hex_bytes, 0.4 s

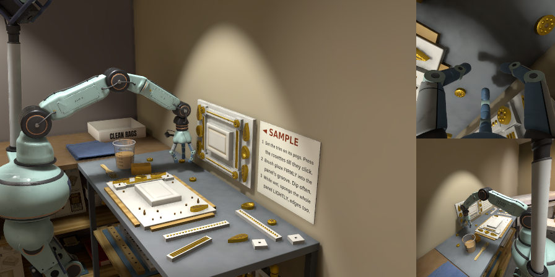R -115 689 2039, 3 100 1, 86 -3 51, 60, tips 0 -38 147, 33 19 147, -33 18 147. Base. Camera 755, 0 27 96, 100 -1 0

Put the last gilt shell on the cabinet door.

80080080080080080094C80080080080080080080080080080060A800
